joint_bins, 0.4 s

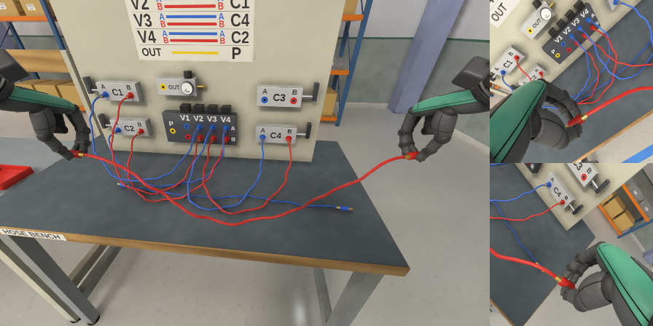R joints 73 74 -40 110 78 -86 18, 491 -338 292, 1 -7 -100, 98 19 -1, 9, tips 15 34 124, 23 59 125, 7 58 125, -10 42 56, -22 42 51. L joints 98 79 -68 108 86 -78 18, 493 344 294, 0 1 -100, -98 19 0, 9, tips 15 -34 124, 24 -58 125, 7 -58 125, -10 -43 56, -22 -42 51. Torso joints 273. Base. Head 0 28. Camera 134 2 497, 84 0 -55, 0 -100 0

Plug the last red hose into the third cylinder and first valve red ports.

128 128 128 128 128 128 128 0 128 128 128 128 128 128 128 128 128 128 128 128 128 128 128 128 128 128 128 128 128 128 0 128 128 128 128 128 128 128 128 128 128 128 128 128 128 128 128 135 178 117 128 128
